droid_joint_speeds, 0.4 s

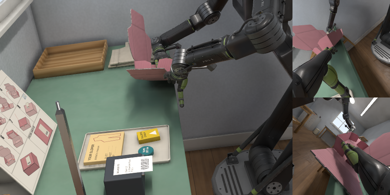R joints 24 30 -31 55 116 -86 -116, 401 -164 768, -2 62 -79, -15 78 61, 30, tips 56 104 74, 27 144 97, 4 153 102, -18 145 98, -39 120 88. L joints 61 74 -89 110 113 -40 -78, 376 247 877, 17 -7 -98, -2 100 -8, 96, tips 15 36 106, 22 -130 107, 4 -130 108, -13 -130 105, -31 -125 84. Torso joints 470. Base. Camera 416 1632 1598, 5 -89 -46, -99 1 -14

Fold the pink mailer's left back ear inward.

[0.00, 0.00, 0.00, 0.01, 0.00, 0.00, 0.01, 0.70, 0.000, 0.000, 0.000, 0.000, 0.000, 0.000, 0.000, 0.000, 0.000, 0.000, 0.000, 0.000, 0.001, 0.003, -0.001, 0.10, -0.05, -0.05, 0.00, -0.02, -0.06, 0.04, 0.00, 0.000, 0.000, 0.000, 0.000, 0.000, 0.000, 0.000, 0.000, 0.000, 0.000, 0.000, 0.000, 0.000, 0.000, 0.000, -0.001, 0.000, 0.000, 0.000]
